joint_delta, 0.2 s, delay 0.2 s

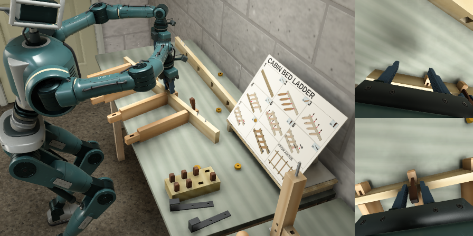R joints 100 18 -102 81 96 -78 48, 535 -53 71, 12 3 -99, 22 -97 0, 32. L joints 97 28 -92 61 97 -96 -134, 584 212 115, -4 -1 -100, 23 -97 0, 75. Torso joints 268. Base. Camera 69 -1371 964, 28 74 -60, 93 -36 0

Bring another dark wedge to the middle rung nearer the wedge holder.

R509500508496508487496500 L499501500501500501500500 B500500500
